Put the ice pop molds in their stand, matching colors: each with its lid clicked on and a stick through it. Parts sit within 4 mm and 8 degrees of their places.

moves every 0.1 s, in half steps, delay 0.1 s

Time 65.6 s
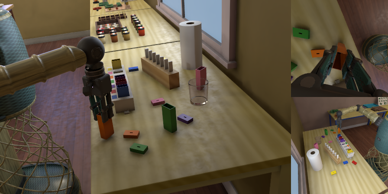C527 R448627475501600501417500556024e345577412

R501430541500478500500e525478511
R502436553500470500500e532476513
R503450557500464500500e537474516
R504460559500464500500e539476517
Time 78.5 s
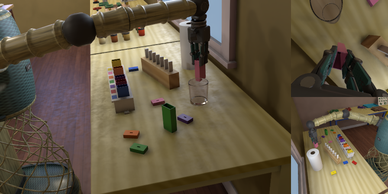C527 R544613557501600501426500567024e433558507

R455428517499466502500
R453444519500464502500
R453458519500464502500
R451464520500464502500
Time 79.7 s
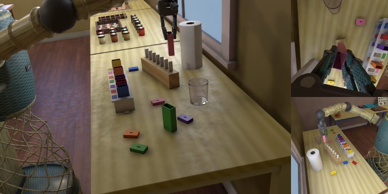C527 R514590569501600501400501494024e423544491

R451494520500464502500
R451494520500464502500
R451494520500464500500
R452496522500464500500e494506485
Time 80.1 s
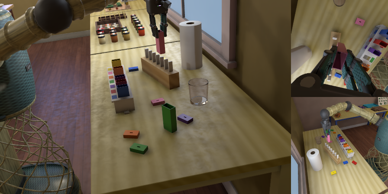C527 R503588574500600501406500467024e421543486

R452500522500464502500
R453502519500464502500
R453502519500464502500
R451502520500464502500
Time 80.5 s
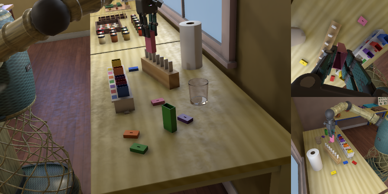C527 R492588578500600501419501442024e420544483

R450504522500464500500
R451506520500464500500
R451508520500462502500
R451510520500462502500
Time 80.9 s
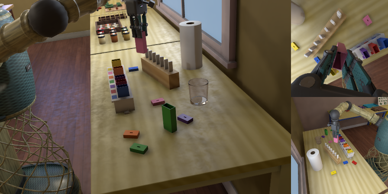C527 R481589582501600500438501421024e419544481

R452512522500464502500
R452512522500464502500
R451516520500464500500
R451518520500464500500
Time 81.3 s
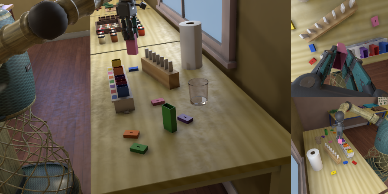C527 R470591587500600501463500407024e419546479

R451520520500464502500
R452526522500464502500e508522500
R451534520500464500500
R453540519500464500500
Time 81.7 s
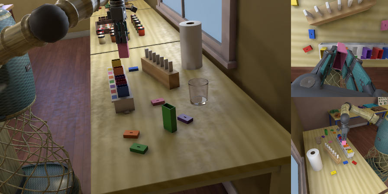C527 R458597592500600500494500400024e420550478

R459548516500470502500
R468558514500476502500
R483548508500486500500
R493528504
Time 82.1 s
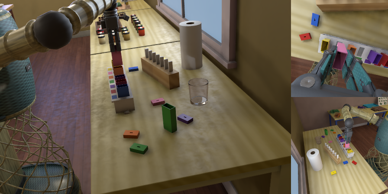C527 R451607595500600500514500401024e421554479

hold
R500502500
R500500500
hold
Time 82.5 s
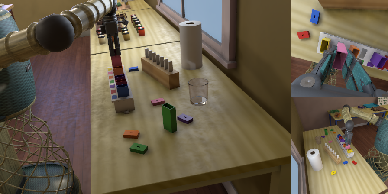C527 R450611595500600500516500401024e422556479

R500500500
R500508500
R500518500
R500520500
R500520500
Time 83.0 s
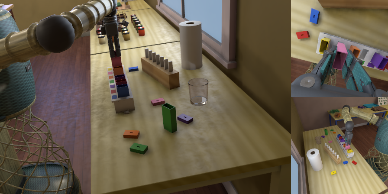C527 R450613595500600500515500401024e422557478

R500530500
R500542500e508530498
R500550500e508532498
R500548500
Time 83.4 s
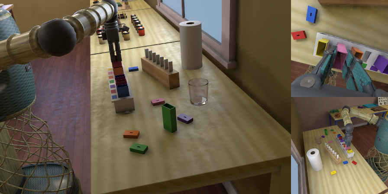C527 R450620595500600500515500401024e423561478

R498534500
R500520500
R500510500
hold
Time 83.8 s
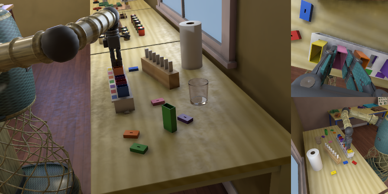C527 R450628595500600500515500401024e424564478

hold
R500502502500500502519
hold
hold
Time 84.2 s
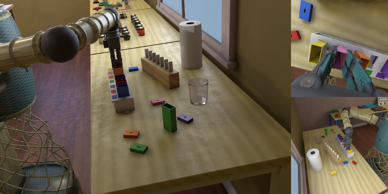C527 R450628595500600500515500401029e424565478

hold
hold
hold
R500482500
R500464498
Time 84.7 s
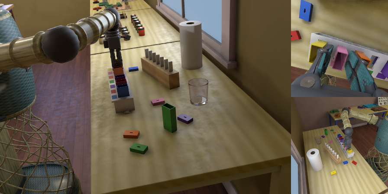C527 R450628595499600500515501401043e424564478

R503442493500502498500
R508432484500506500500
R521444452500514500500e475482465
R535466420500520500500e466498442
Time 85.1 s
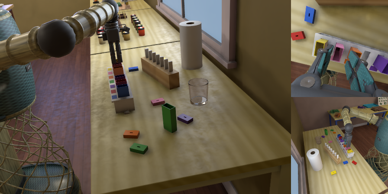C527 R452615592500600501512501401043e420558474

R541482404500524500500e460504435
R543488405498526500500e461504439
R544490407498526500500e462506443
R543492404500528500500
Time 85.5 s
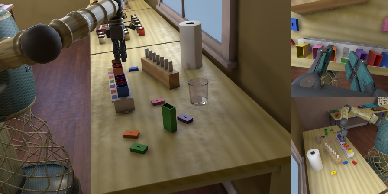C527 R460611574500600501496501400043e413559463

R543496402500528500500
R545496403498526499500
R543498405498526499500
R541498406498526500500e466512461
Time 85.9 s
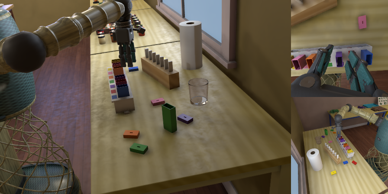C527 R469610552500600501475501403043e405561451

R543500404498526500500e469516464
R545502403500526500500e469514466
R543502405500526498500e473510472
R543502405498526499500e476510475
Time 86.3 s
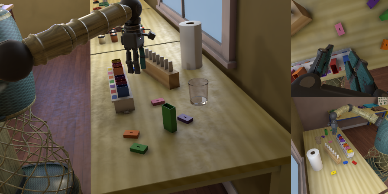C527 R479610531499600501456501410043e397563443

R543504405498526499500
R543506405498526499500
R543508405498526499500
R541508406500526500500
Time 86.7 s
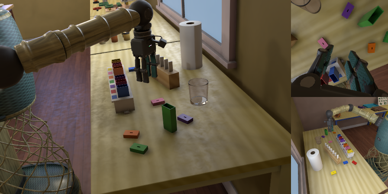C527 R489611509500600501439500421043e392565438

R543510405500526500500
R542514408498526499500
R536520419498524499500e499514496
R531524433498520499500e501518498
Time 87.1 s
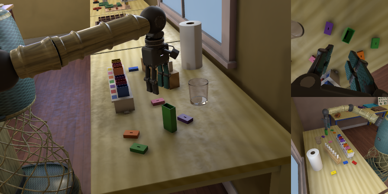C527 R498614488499600501425500434043e390567436

R519524460
R507518488500504498500
R500508502
hold
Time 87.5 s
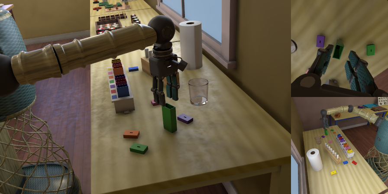C527 R503619478500600501418500442043e390570436

hold
hold
hold
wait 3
R507504503500498500500
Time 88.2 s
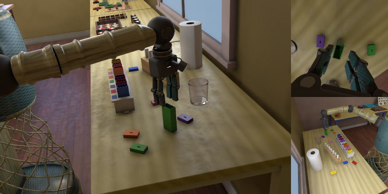C527 R503619478500600501418500442043e390570436

R513510501
R509514502
R502516501
R500526500
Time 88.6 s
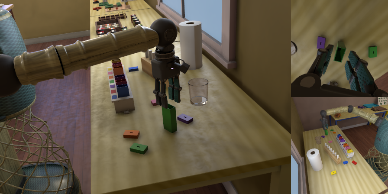C527 R505622478500600501419500441043e392571437

R500536502
R499534502
R498522500
R498508500
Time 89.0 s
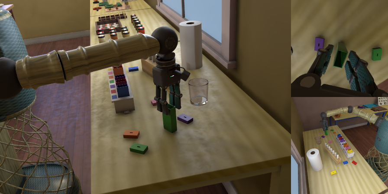C527 R505628478500600501419500441043e392573436

hold
hold
R500500502500498500478
hold
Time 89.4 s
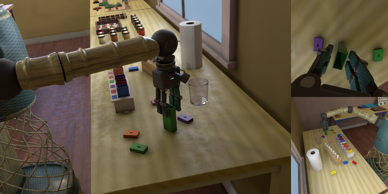C527 R505630478500600501419500441043e392573436

hold
hold
hold
R498498500500500498495
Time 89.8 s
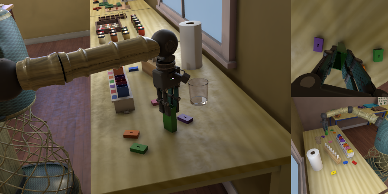C527 R505630478500600501419501441024e392573436

hold
hold
R500498502
R500496502
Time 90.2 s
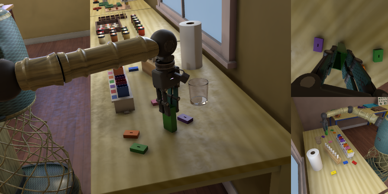C527 R505630478501600501419501441024e391573436

R499482502
R494466510500498500500
R482450535500488500500
R467442561500480500500
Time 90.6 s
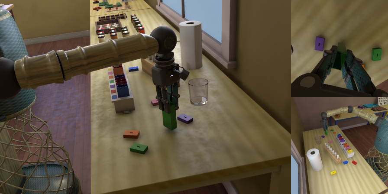C527 R504625479501600501420501439024e391571436

R457440578500474502500
R454446583500472502500e501484504
R454452585500470502500e503488505
R453456587500470502500
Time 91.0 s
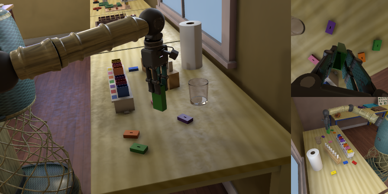C527 R494612496501600500434501425024e390567436

R451456590500470502500
R450460592500468502500
R450464592502468500500
R450466592502468500500
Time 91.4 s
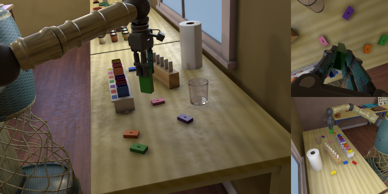C527 R485604513501600500451501413024e392563439

R450468592500468502500e520484522
R448472594500468502500e525486527
R449480596500468502500e528486530
R448482594502468501500
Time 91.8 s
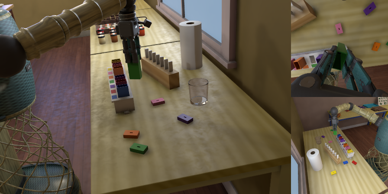C527 R473597535501600500476501403024e397558445

R446492595502468501500
R447502597500466502500
R450520592500468502500
R454538583502472500500
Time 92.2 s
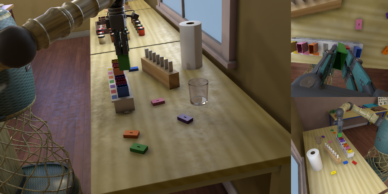C527 R461596556500600501501500400024e404555453

R465556562502480500500e528522524
R480564536502488501500e522532513
R492552516502494501500
R497530505
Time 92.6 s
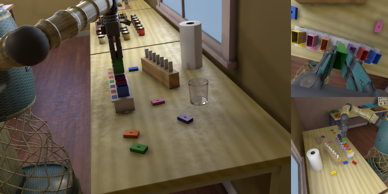C527 R455608568500600501514501401024e408559456

R497512503500498500500
hold
hold
hold
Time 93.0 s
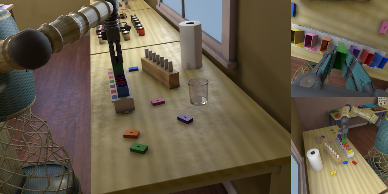C527 R454611568500600502516502401024e409560456

hold
hold
R500500500
R500500498
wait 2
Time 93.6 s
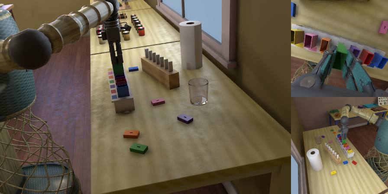C527 R454611568500600502516502401024e409560456

hold
R500508500
R500518500500502500500
R500520500
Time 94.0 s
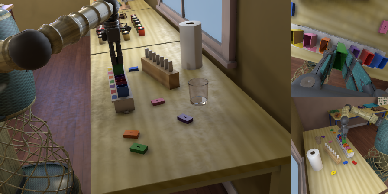C527 R454613568500600501515501401024e409561456

R500520502
R500530502
R500542502
R500550500
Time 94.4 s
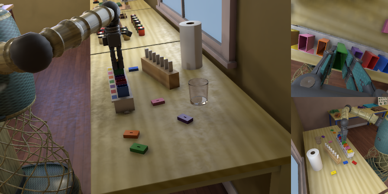C527 R455618568500600502515501401024e409563456

R498548500
R498534500e503522497
R500520500
R500510500
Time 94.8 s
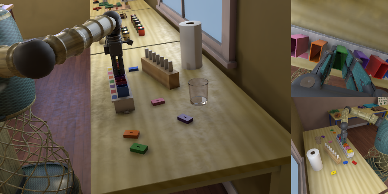C527 R455628568500600502515501401024e410567456

hold
hold
R500500502500500500519
hold
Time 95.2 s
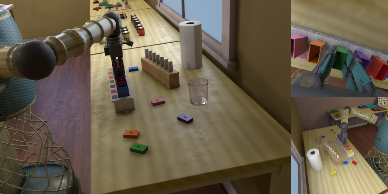C527 R455628568500600502515502401025e410568455

hold
hold
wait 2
R498482500
R501462498
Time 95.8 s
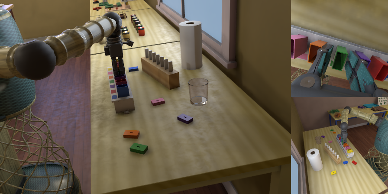C527 R455628568500600502515502401043e410568455

R515440486500498500500
R532432472500496500500
R554450452498496500500
R571478436498494500500e488506484
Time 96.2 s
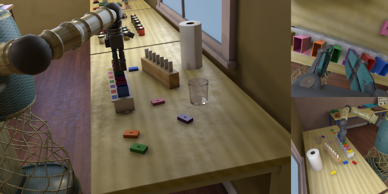C527 R458617564500600502516502401043e408563454

R580504428498492500500e490520482
R581518425498492500500e492520485
R578530430500494498500e495522489
R575538433500494498500e498524490
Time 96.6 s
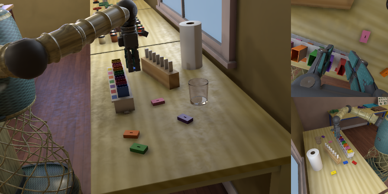C527 R475616549499600501522501402043e406566451

R571552436498494499500e501528494
R566562441498494499500
R551570453
R533570467500496498500
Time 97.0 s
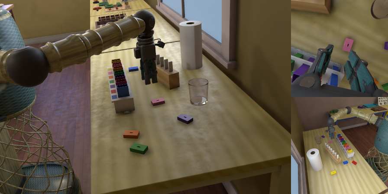C527 R492628534499600500526501404043e406573450

R517552484
R505530497
R500512502
hold
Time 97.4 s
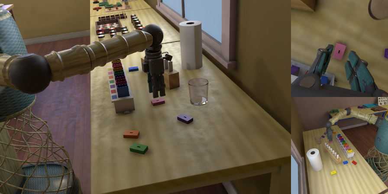C527 R496637530500600501528501404043e407576450

hold
hold
R500520502
R501538504498500500500
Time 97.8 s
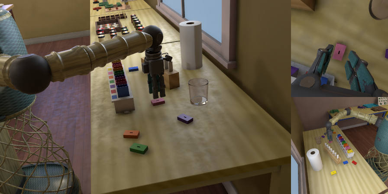C527 R496639530500600500528500404043e407577450

R501540504
R500530502
R498520500
R498512500
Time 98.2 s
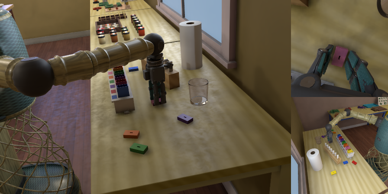C527 R496646531500600500528500404043e408579450

hold
hold
R500500500500500498481
Re500508498
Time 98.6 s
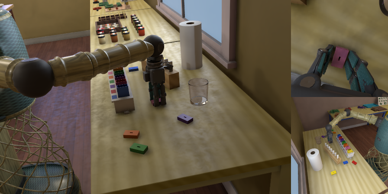C527 R496648531500600500528499404039e407580450

hold
hold
hold
hold
R499484504500500500490
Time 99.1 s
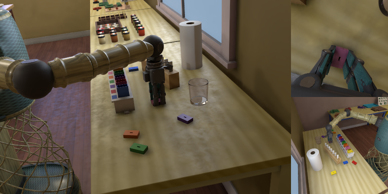C527 R496648531500600499528499404030e407581450

R496466509
R482448527
R464438550500502500500
R456436564500504502500
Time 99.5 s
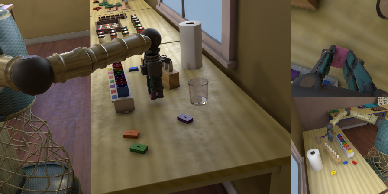C527 R493639535501600500527499404030e407578450

R451440571500504502500
R450444574500504502500e513474522
R446448576500504502500e516478525
R446450576500504500500
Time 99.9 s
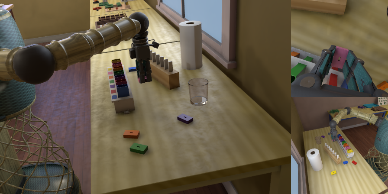C527 R481625552500600500524500403030e410569455

R445454579500504500500
R445456579500504502500
R445458579502504501500
R445462581502504501500
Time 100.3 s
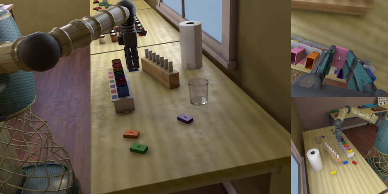C527 R470616567500600500521500402030e413564461

R443466581500504502500e525480545
R444474583500504500500
R443484581500504500500
R451504569500504502500
